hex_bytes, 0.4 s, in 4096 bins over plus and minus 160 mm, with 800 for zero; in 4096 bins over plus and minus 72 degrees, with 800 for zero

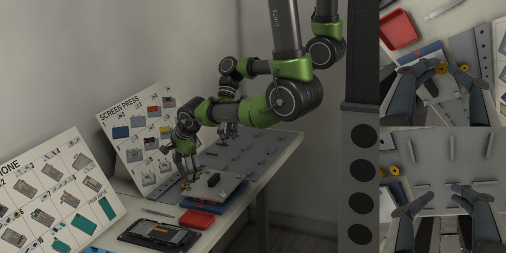R 76 704 1702, 0 100 0, 46 0 89, 32, tips 0 -25 145, 12 24 147, -12 24 146. L -65 714 1436, 0 100 0, -55 0 83, 17, tips 0 17 145, 12 -16 147, -12 -18 147. Base. Camera 1599, -3 36 93, 100 8 0

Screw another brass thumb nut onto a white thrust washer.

800800800800800800BEB8008008008008008008008008008047F380D8037FC7E2FB7800800800800800800800800800800800800
